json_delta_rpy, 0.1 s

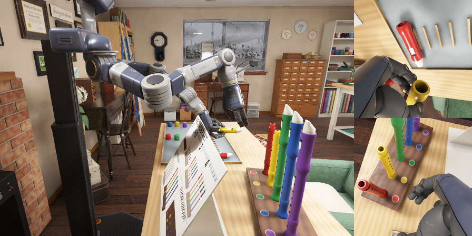R 600 -418 256, 52 23 -83, -39 -79 -47, 56, tips 15 11 125, 23 83 126, 7 82 125, -10 40 66, -21 39 59. L 608 -238 140, 94 -11 -32, 33 49 81, 20, tips 15 -31 124, 24 -67 125, 6 -65 125, -10 -43 56, -22 -42 51. Base. Camera 128 -1125 496, 26 92 -29, 96 -27 -1

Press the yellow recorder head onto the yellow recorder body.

{"right": {"position": {"x": 4.2, "y": 19.3, "z": -10.9}, "rotation": {"roll": 4.3, "pitch": 2.2, "yaw": 0.9}, "little": {"little_x": -0.3, "little_y": 0.1, "little_z": 1.0}}, "left": {"grip": 0.06, "thumb": {"thumb_x": -0.5, "thumb_y": 2.5, "thumb_z": 1.5}, "index": {"index_x": 0.0, "index_y": -1.5, "index_z": 0.5}, "middle": {"middle_x": 0.0, "middle_y": -1.5, "middle_z": 1.0}}}
